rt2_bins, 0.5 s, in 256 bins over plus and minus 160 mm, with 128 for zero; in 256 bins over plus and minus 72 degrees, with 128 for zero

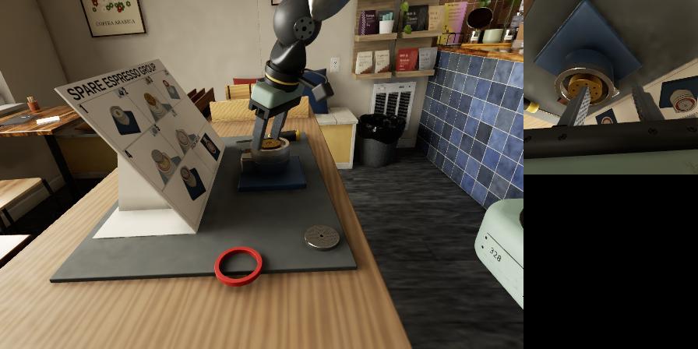R 471 -262 963, 28 -20 -94, 56 83 -1, 55. Camera 438 290 1166, 8 -88 -46, -100 -5 -7

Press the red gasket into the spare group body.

0 140 213 113 129 130 152 128
